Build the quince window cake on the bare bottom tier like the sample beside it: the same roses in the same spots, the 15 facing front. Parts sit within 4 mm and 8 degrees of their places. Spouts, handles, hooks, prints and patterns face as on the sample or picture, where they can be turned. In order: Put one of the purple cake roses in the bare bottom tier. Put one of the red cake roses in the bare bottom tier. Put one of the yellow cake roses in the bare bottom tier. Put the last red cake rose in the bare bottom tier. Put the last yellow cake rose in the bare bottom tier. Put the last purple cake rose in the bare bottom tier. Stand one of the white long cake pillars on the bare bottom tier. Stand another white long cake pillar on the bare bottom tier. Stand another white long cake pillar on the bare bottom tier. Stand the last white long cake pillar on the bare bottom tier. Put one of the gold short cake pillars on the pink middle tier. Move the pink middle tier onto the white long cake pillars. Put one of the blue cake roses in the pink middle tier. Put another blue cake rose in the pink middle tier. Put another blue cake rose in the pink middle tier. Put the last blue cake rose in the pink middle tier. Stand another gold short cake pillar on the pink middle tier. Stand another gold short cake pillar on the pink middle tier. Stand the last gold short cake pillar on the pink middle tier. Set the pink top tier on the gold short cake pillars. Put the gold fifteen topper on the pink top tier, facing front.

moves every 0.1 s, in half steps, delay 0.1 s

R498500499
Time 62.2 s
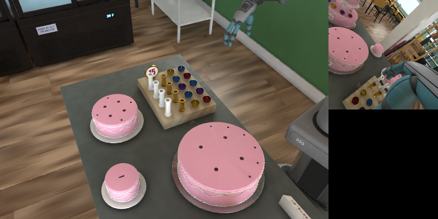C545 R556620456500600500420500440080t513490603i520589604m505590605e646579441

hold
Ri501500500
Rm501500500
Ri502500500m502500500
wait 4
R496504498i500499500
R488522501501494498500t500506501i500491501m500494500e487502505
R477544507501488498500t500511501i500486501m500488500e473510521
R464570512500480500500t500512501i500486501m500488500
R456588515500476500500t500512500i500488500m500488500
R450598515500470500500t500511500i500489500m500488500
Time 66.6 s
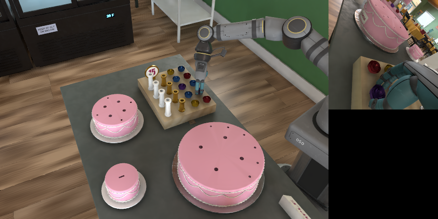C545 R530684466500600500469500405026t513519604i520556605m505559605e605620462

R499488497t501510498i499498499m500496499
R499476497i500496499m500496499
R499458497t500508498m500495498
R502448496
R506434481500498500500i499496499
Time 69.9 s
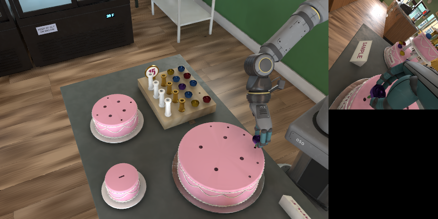C545 R564662383500600500503500400024t513521604i520557605m506559605e621586448

Rt501511498m499494498
R500502504497498503500t501512497i499495498m499493497
R501506507496498505500t501513497
R501510507496500505500i499494499
R501512503m500493498
R500514500
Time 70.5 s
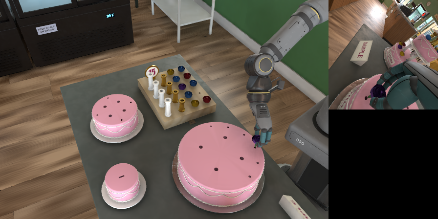C545 R564663384498600498503498400023t513521604i520556605m505558605e623587450

R498514499
R498514499
R498514499e493498497
R498514499t501514496e493498497
R498514499t501516496i499493498m500492497e495500498
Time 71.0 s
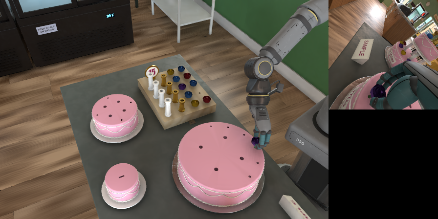C545 R564666384498600498503498400023t513521604i520556605m505558605e621587449

R498514499t501518495i499492498m500491497
R498516499t501519495i499491498m500490497
R498516499
R498516499
R498516499
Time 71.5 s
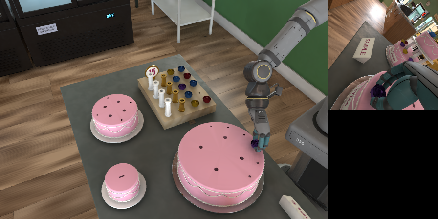C545 R564669384498600498503498400023t513521604i520556605m505558605e620588450

R498514499
R498500499
hold
hold
R498500499
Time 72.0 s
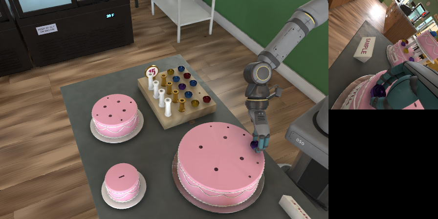C545 R564670384498600498503498400023t513521604i520556605m505558605e620588450

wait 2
Rt501515496i499493498m500492497
Rt500506499i500497499m500497499
Rt500499500i500501500m500501500
Rt500499500i500501500m500501500
Rt500498500i500502500m500502500
Rt500498500i500502500m500502500
Rt500498500i500503500m500502500
hold
R498498499i500503500
R499484497501500498500t500496500i500505500m500503500
R497468501504500495500
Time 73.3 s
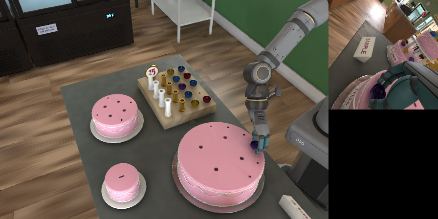C545 R564669384498600498503498400033t513517605i520562606m506562606e620588449

R491464516
R483470538503504497500
R470484568501506498500
R460496590500508500500
R455506602500510500500
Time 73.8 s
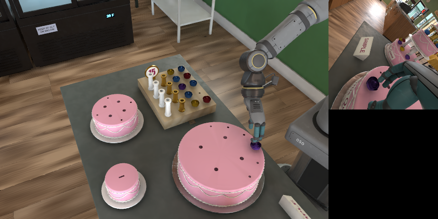C545 R560663395500600500500500400038t513514605i520565606m506565606e623588451

R452512608500512500500
R451518610501514498500
R451520610502514501500
R451522610502514501500
R452524608502512501500
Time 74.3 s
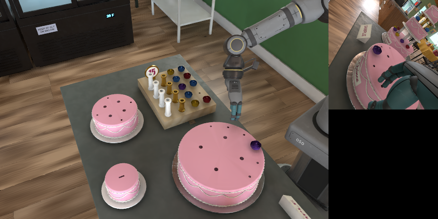C545 R549667420500600499490499401038t513514605i520565606m506565606e622595457

R452526608501512498500
R453528606503512499500
R454530604502512501500e468542514
R457532597502512501500e465544511
R465534579e468542508
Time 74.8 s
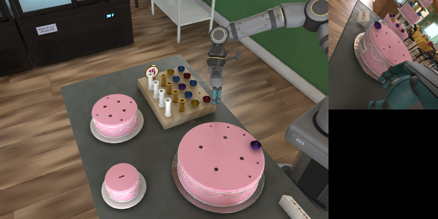C545 R539674445500600499481499402038t513514605i520565606m506565606e615606461

R475532557502506501500
R485522533
hold
hold
hold
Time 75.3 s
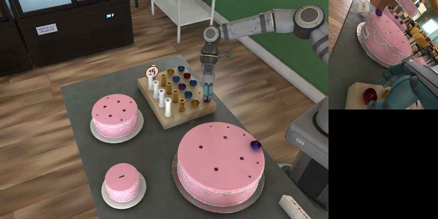C545 R536678453500600500478500402038t513514605i520565606m506565606e611611462

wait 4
R499498497
hold
hold
hold
R500514500
R502530501500502500500t500504500i500496500m500497500
R502538501t500506500i500494500m500494500
R502532501t500506500i500494500
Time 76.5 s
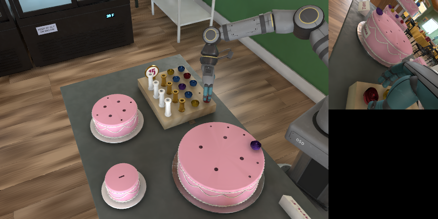C545 R536681453500600500477500403035t513516605i520563606m506563606e611613462

R501520498t500505500i500494500m500494500
Rt500504500i500494500m500494500
Rt500499500i500494500m500499500
Rt500501499i499498499m500498499
Rt501508498i499497499m500496498
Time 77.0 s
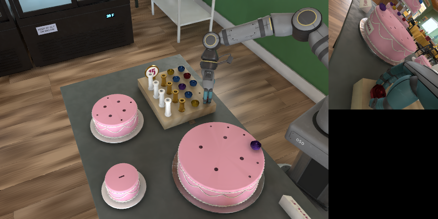C545 R536685453500600500477500403025t513518605i521555606m506558606e611614463

R498498499t501514497i499496499m500494498
R498488499t501512498m500495499
R498476499
R498460499m499494498
R500446496i499495498
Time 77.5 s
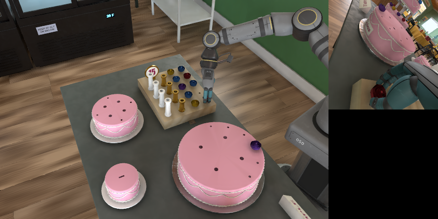C545 R536682453500600500477500403023t513520604i520556606m506558606e612612462

R504436482
R509432460
R511436431
R517446407e523442477
R520460391e521442472
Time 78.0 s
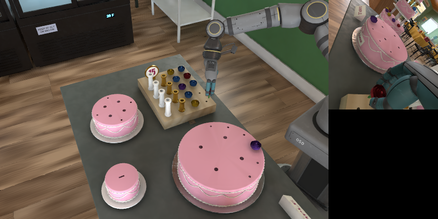C545 R537668445500600500477500403023t513520605i520556605m505557605e616602459

R522468385
R522476381t500512497i499494499
R522480381t500514497m500493498
R523484379t500514496
R522486381i499493498
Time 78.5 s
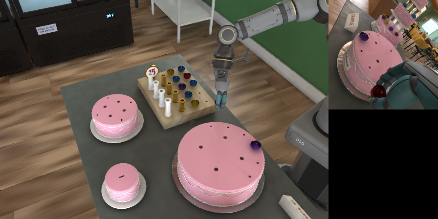C545 R542662418500600501477500403023t512521604i520556605m505557606e620591452

R525488380
R522490381t501512497i500494498
R523492379t501511498i500495499m500494498
R522494381t501510498i500496499
R522496381
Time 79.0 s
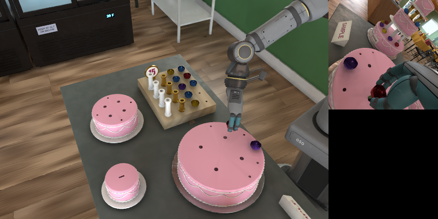C545 R547659391500600501477500403023t512520604i520555605m505557606e617585445

R522498381498500499500t501512497i499495498
R523500383t501514496i499494498m500493497
R523504390
R516510409
R512516433t501514497
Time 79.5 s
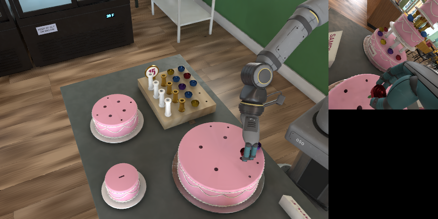C545 R553659364500600500477500403023t512521604i520555605m505557605e611580434

R505512463
R503506484t500509498i499496499m500495498
hold
hold
Rt501510498
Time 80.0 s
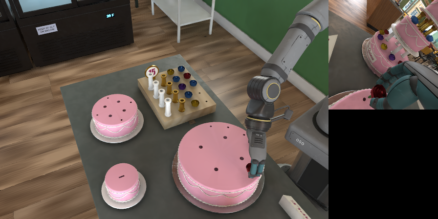C545 R554661358500600500477500403023t512520604i520555605m506557605e608580431

hold
hold
R499500502
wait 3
Rt501512497i499495499m499494498
R499504502t501514497i499494499m499493498
R501508503
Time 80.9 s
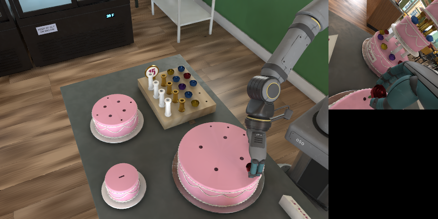C545 R554661358500600500477500403023t512520604i520555605m505557605e608580432

R503512503m500493498
R504512502
R502514501502500501500
R500514500
R498514499
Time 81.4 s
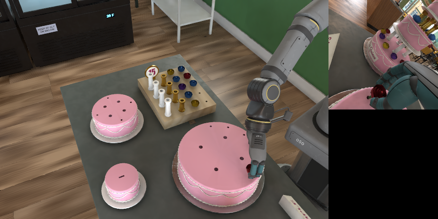C545 R555664358500600500477500403023t512521604i520556605m505558605e608581432

R498514499
R498514499t501514496i499493498m500492498
R500514500t502516495i499492497m500491497
R500514500t502518495i499491498m500490497
R500516500t502519494i499491497
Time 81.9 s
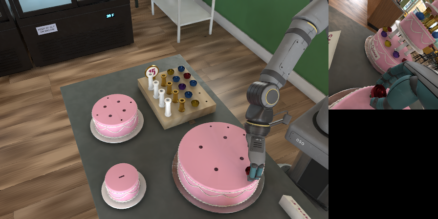C545 R554667358500600500477500403022t512521604i520555605m505557605e606582432

R498516499
R497516501
R497516501
R500516500
R500514500
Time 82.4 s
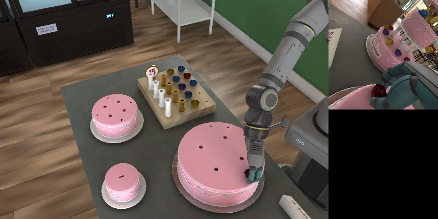C545 R554670358500600500477500403022t513521604i521555605m506557605e604583432

R498498499
hold
hold
hold
hold
hold
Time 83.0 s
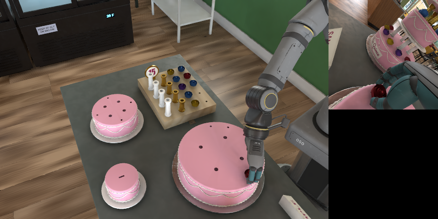C545 R554670358500600500477500403022t513521604i521555605m506557606e605583432

R499500502t501511498i499495499m500494498
Rt500501500i500499500m500499500
Rt500499500i500501500m500501500
Rt500499500i500502500m500502500
Rt500498500i500502500m500502500
Rt500498500i500502500m500502500
Rt500498500i500502500m500502500
Rt500499500i500502500
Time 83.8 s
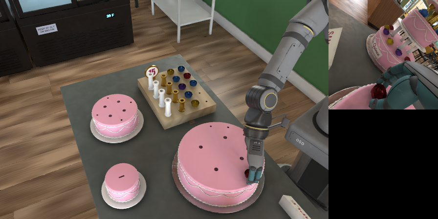C545 R554670359500600500477500403030t512517604i521559605m506561606e605583432

R498492499t500497500i499505500m500504500
R498476499t500496500i499506500
R497462507498500499500
R491456525
R481460553498502499500
R471468579501504498500
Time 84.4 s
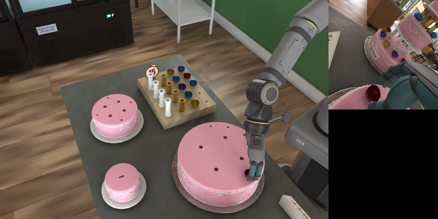C545 R553663361500600500477500403038t512514604i520565605m506565606e609581435

R465476598501506498500
R460484609500506500500
R459490613500506500500
R458498615500506500500
R460504614501506498500
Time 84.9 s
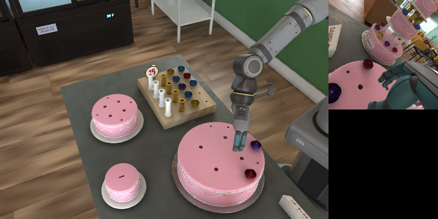C545 R545659385500600499473499404038t512514604i520565605m506565606e615586445

R460510614502506501500
R459514613502508501500
R459518613502508501500e493528525
R459524611e488532523
R460528609502506501500
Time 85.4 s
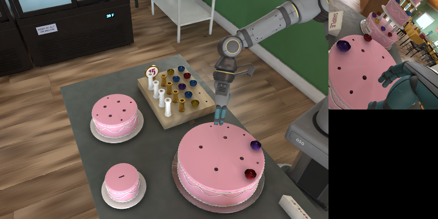C545 R536662411500600499467499405038t512514604i520565605m506565606e615593452

R460532609502506501500
R461536607501508498500
R462542606501506498500
R465548598500506500500
R470548587502504501500
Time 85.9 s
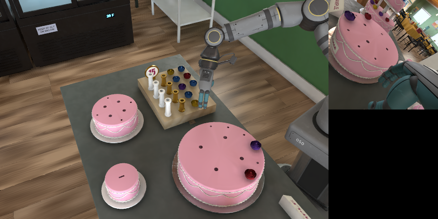C545 R528670436501600499463500407038t512514604i520565605m506565606e609605458

R477546566502504501500
R484536541
R492520518
R496506505
hold
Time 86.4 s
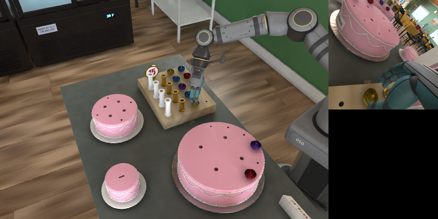C545 R524678448501600499461500408038t512514604i520565605m506565606e605612459

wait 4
R499498497
hold
hold
hold
R501514498
R501528498500502500500t500503500i500497500m499496499
R501536498t500505500i500495500m499494499
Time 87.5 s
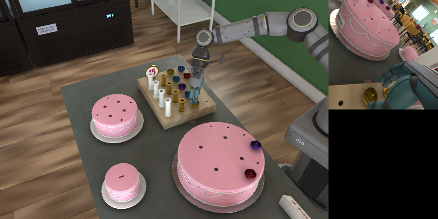C545 R524680448500600500461500408038t512514604i520565605m506565606e605613459

R501532498t500505500
R501520498t500505500i500495500m500495500
Rt500504500i500495500m500496500
Rt500499500i500495500m500498500
Ri500495500m500501500
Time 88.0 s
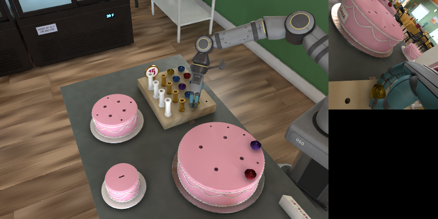C545 R524685448500600500460500408026t512519605i520558605m505558605e605615460

R498500499t500503500i500499500m500499500
R498498499t501509498i499499499m500496499
R498488499t501510498i499499499
R499476497t501507499
R501458498t501507499i500496500
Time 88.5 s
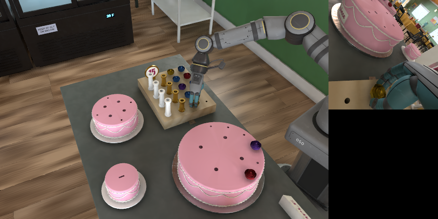C545 R524684448500600500460500408024t513520604i520557605m505558605e605614460

R502446496t500508498i500495499m500495498
R507436484t500509498e516456489
R516430463500502500500t500510498i499495499m500494498
R530434437500504500500
R541444413500506500500
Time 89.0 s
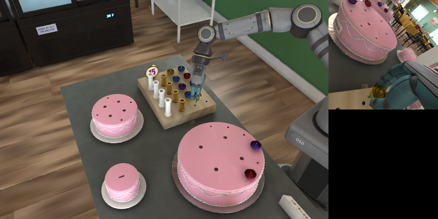C545 R526670444500600500460500409024t513520604i520556605m505557605e610604458

R549458399500506500500t501512497i499494498m500494498
R552468392500506500500t501513497m500493498
R553476390500508500500t501514497
R554480388498508499500e542442460
R554484388499508497500
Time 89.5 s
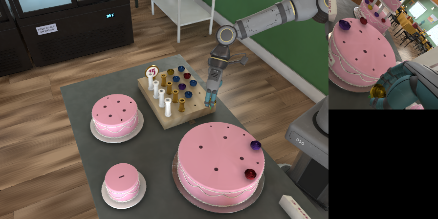C545 R537662421499600501455500411023t513520604i520556605m505557605e621589451

R554486388499508497500
R553490390498506499500
R555492391498506499500
R555496391500506500500
R556498389500508500500
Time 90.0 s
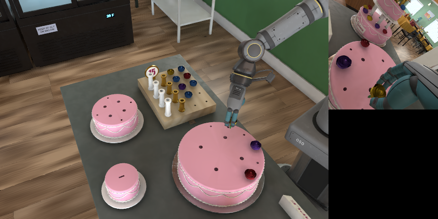C545 R549659395500600500450500414023t513521604i520556605m505557605e628579440

R552502392
R550506397498506499500
R541512418
R529516439
R515512465
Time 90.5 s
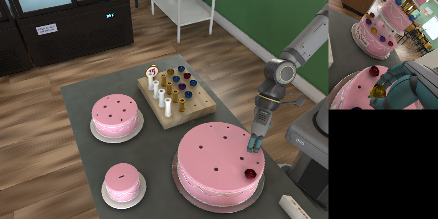C545 R561660373500600501446501416023t513521604i520556605m505557605e630574430

hold
R502500496
hold
R500500500500502500500
hold
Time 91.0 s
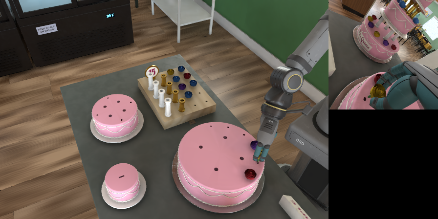C545 R562661369500600500446500416023t513521604i520556605m505557605e629573430

hold
Rt500516496i499493498m500491497
R497504501t501518495i499491498m500490497
R499508502
R501512503t501519495
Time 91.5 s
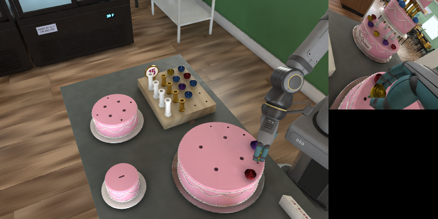C545 R562662370500600500445500417023t512521604i520556605m505557605e629573430

R501512503
R500514500
R498514499
R498514499
R497514501
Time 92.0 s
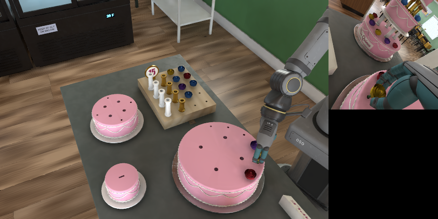C545 R562665370500600500445500417022t512521604i520556605m505557606e627574430

R500516500
R500516500
R498516499
R498514499
R498514499
